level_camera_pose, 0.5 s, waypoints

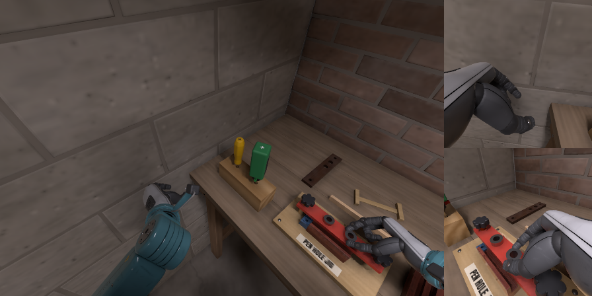R 322 499 197, -66 71 25, 36 0 93, 12, tips 16 27 125, 15 63 126, 7 44 67. L -127 468 304, 30 70 64, 90 0 -43, 25, tips 15 -19 124, 15 -75 125, 6 -43 74. Base. Head 0 45. Camera 1440, 0 70 71, 100 0 0
R580625299434571525536500593012t500500500i500500500m500500500 L468617326530570564590500457025t500500500i500500500m500500500 B500500500 E500500

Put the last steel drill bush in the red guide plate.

R580625299434571525536500593019t500494499i499507500 Li500500501
